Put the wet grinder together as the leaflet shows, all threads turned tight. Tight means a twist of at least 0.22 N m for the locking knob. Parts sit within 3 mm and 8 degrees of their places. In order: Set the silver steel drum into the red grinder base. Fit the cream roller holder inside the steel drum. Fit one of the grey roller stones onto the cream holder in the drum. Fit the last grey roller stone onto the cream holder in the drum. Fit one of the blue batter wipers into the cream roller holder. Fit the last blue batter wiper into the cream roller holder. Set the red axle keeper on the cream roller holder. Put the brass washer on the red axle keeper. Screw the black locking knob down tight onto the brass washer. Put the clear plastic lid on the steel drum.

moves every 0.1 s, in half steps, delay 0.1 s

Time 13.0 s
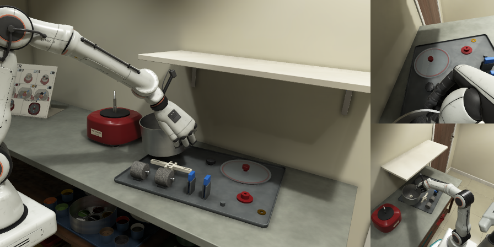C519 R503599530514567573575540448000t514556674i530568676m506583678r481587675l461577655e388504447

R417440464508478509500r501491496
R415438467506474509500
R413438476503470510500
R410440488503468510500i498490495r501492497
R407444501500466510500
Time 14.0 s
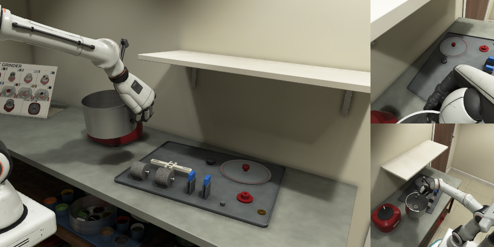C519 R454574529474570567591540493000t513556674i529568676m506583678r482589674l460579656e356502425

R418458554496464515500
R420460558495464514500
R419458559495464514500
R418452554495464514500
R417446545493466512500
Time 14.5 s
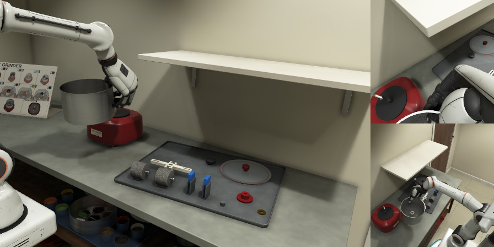C519 R430566544454572551588542521000t513556674i529568676m506583678r482588674l460579655e359502424

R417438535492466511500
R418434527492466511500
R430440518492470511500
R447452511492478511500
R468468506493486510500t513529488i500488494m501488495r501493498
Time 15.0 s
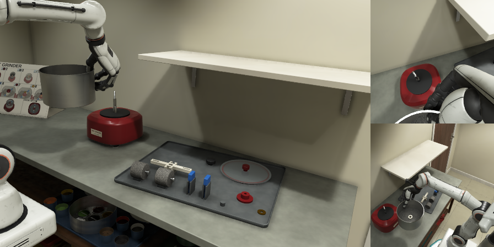C519 R409552551442575532579543544000t513556674i529568676m506583678r482588674l460579655e363501426

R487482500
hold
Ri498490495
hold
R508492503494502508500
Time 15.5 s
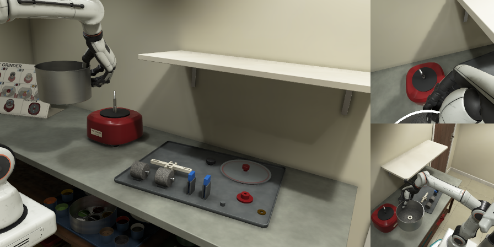C519 R406550552440574530577544547000t514556674i530568676m506583678r482589674l461579655e364501426

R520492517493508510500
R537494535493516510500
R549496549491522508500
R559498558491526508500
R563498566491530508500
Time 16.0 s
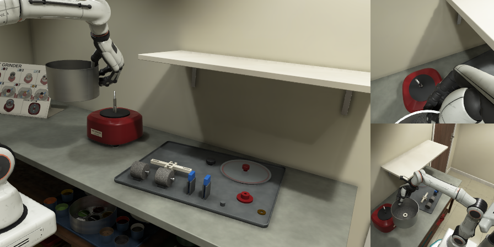C519 R414551561443574536581545536000t514556674i529569676m506583678r482589674l460579655e368501433

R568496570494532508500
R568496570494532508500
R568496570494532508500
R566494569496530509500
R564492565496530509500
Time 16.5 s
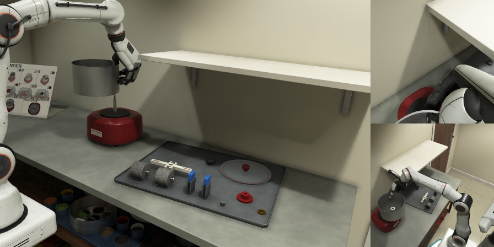C519 R433552582455574550588546511000t514556674i529569676m506584678r482589674l460579655e379503451

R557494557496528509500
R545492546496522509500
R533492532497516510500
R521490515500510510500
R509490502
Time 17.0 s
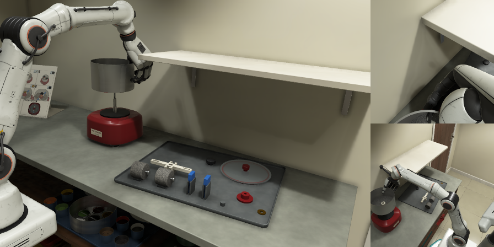C519 R446553596464575556588547494000t514556674i529569676m506584679r482589674l460578655e388510469

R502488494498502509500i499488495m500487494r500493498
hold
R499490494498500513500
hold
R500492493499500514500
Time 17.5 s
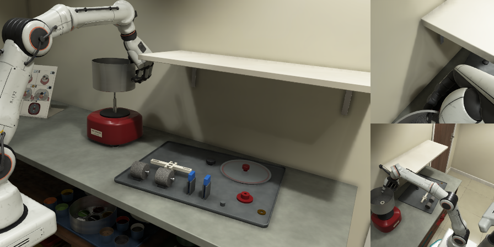C519 R447553597465575557588547492000t514556674i530569676m506584679r482589674l460578655e388511470

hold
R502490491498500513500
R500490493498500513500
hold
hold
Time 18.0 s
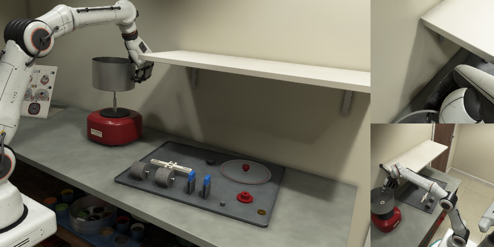C519 R447552597463574557587549492000t514556674i530569676m506584679r482589674l460578655e389511471

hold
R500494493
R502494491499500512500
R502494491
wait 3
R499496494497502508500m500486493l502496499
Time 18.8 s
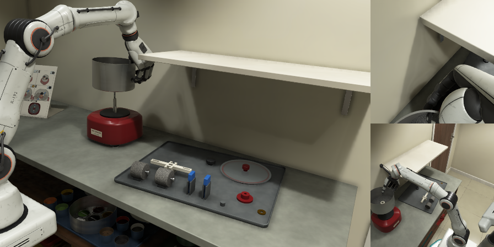C519 R447553597463573557586550492000t514556674i530569676m506584679r482589674l460578655e389511470

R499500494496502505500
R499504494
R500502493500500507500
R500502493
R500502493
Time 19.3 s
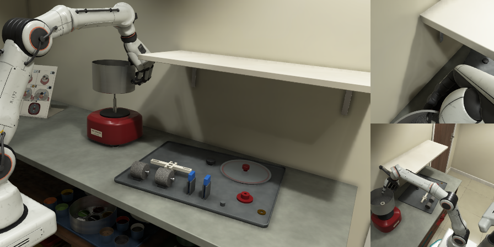C519 R447555597465575556588547491000t514556674i530569676m506584678r482589674l460578655e388511470

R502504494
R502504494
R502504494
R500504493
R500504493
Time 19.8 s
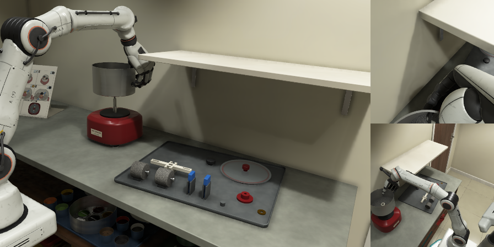C519 R447558597466575557588547492000t514556674i530569676m506584678r482589674l460578655e388510469

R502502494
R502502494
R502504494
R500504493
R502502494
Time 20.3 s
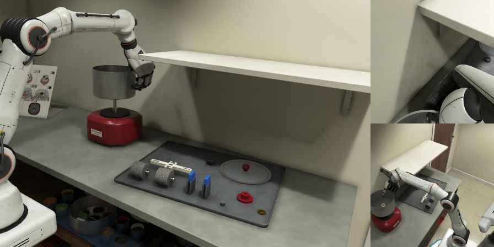C519 R447562597466575557588547491000t514556674i530569676m506584678r482589674l460578655e388510469

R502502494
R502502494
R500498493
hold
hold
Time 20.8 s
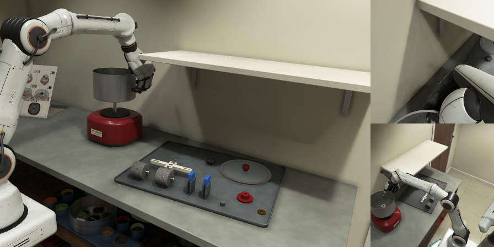C519 R447564597466575557588547491000t514556674i530569676m506584678r482589674l460578655e388510469

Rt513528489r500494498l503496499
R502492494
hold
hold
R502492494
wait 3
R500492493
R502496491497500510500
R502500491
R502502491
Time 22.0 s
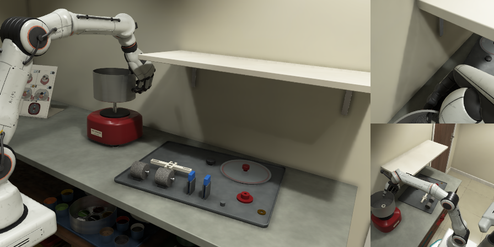C519 R447565597466575556588547491000t514556674i530569676m506584678r481588674l461577656e388510469

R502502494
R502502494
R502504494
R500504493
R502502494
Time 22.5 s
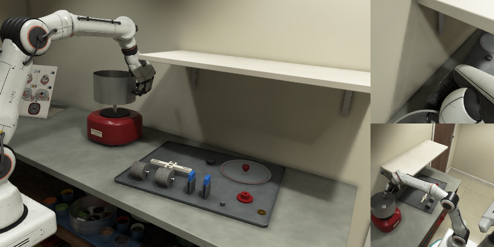C519 R447568597465575556588547491000t514556674i530569676m506584678r481588674l461577656e388510469

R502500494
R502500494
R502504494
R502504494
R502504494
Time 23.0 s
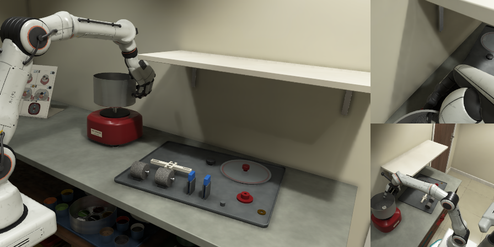C519 R447571597465575556588547491000t514556674i530569676m506584678r481588674l461577656e388510469

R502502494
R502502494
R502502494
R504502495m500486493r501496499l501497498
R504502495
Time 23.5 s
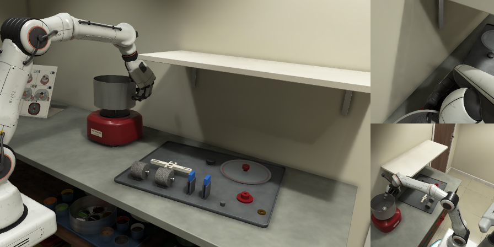C519 R447574597465575556588547491000t514556674i530569676m506584678r481588674l461577656e388510469

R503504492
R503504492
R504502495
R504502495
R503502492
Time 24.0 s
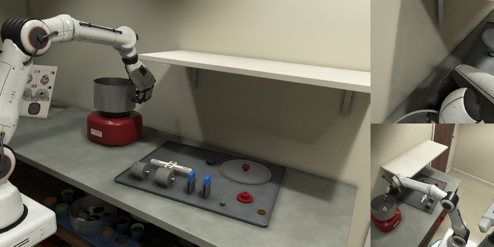C519 R448577597465575556587548491000t514556674i530569676m505584678r482588674l460577655e388510469

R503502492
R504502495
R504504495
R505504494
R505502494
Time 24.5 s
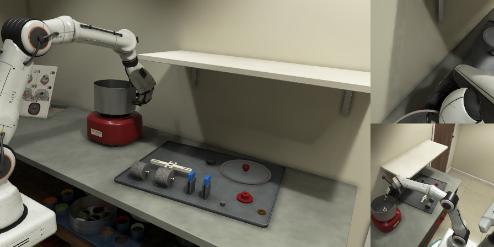C519 R448580597465575556587548491000t514556674i530569676m505583678r482588674l460577654e388510469

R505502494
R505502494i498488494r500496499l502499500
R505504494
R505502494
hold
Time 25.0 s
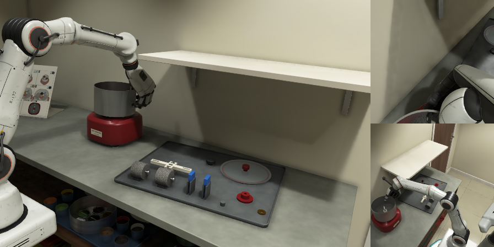C519 R448582597464575556587548491000t514556674i528569676m505583678r481588674l461577655e389511470

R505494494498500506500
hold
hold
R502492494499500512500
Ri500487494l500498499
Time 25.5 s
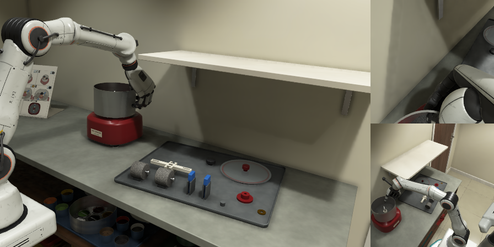C519 R448583597465575556588547491000t514556674i528569676m505583678r481588674l461577655e388511470

hold
hold
R501490496
hold
hold
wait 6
